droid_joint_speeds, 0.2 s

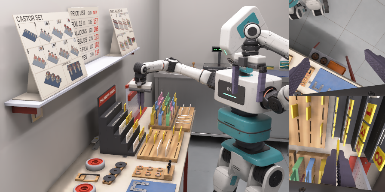R joints 115 60 -108 89 -86 106 -25, 452 -435 201, -12 -21 -97, 78 -63 4, 4. L joints 163 49 -122 93 -44 115 -139, 330 300 444, 0 0 -100, 0 100 0, 128. Torso joints 383. Base. Camera 1277 1258 807, -43 -86 -27, -89 45 -1

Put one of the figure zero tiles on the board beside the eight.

[-0.05, -0.71, 0.10, -1.01, -0.04, 0.11, -0.33, 1.00, 0.00, 0.00, 0.00, 0.00, 0.00, 0.00, 0.00, 0.00, 0.000, 0.000, 0.000, 0.00]
